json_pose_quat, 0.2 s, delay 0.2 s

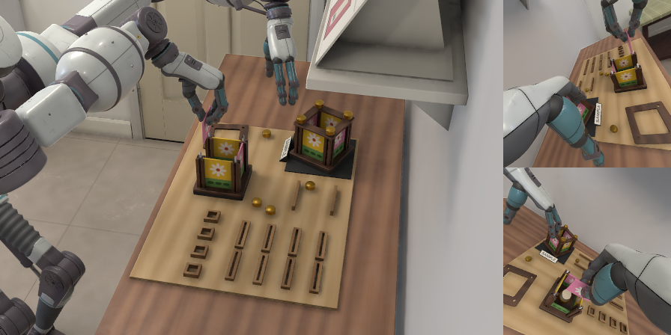R 606 244 216, 5 3 -100, 95 31 5, 0, tips 21 48 152, 34 67 154, 8 67 154. L 652 514 167, 0 -2 -100, -72 70 -1, 119, tips 21 14 152, 30 -130 154, 6 -130 154. Base. Camera 1351 -858 1114, -39 68 -62, 87 49 0
{"right": {"position": [0.606, 0.244, 0.216], "rotation": [0.010, 0.587, 0.809, 0.026], "gripper": 0.000, "thumb": [0.021, 0.048, 0.152], "index": [0.034, 0.067, 0.154], "middle": [0.008, 0.067, 0.154]}, "left": {"position": [0.652, 0.514, 0.167], "rotation": [0.004, 0.389, -0.921, 0.008], "gripper": 0.119, "thumb": [0.021, 0.014, 0.152], "index": [0.030, -0.130, 0.154], "middle": [0.006, -0.130, 0.154]}, "base": [0.000, 0.000, 0.000]}

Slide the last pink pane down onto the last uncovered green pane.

{"right": {"position": [0.593, 0.250, 0.189], "rotation": [0.006, 0.592, 0.806, 0.023], "thumb": [0.023, 0.063, 0.147], "index": [0.031, 0.059, 0.152], "middle": [0.008, 0.061, 0.150]}, "left": {"position": [0.652, 0.514, 0.166]}}
